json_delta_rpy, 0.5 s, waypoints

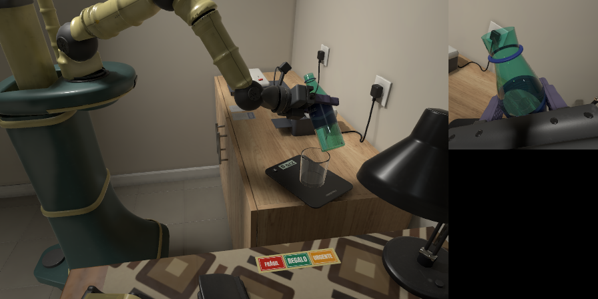R 753 -286 1043, 96 9 -25, 24 -72 65, 59. Camera 406 -1001 1377, 8 85 -52, 99 -11 -4

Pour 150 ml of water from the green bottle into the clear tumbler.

{"arm": {"position": {"x": 12.1, "y": -87.5, "z": -28.3}, "rotation": {"roll": -19.0, "pitch": -6.3, "yaw": -0.6}, "grip": 0.47}}
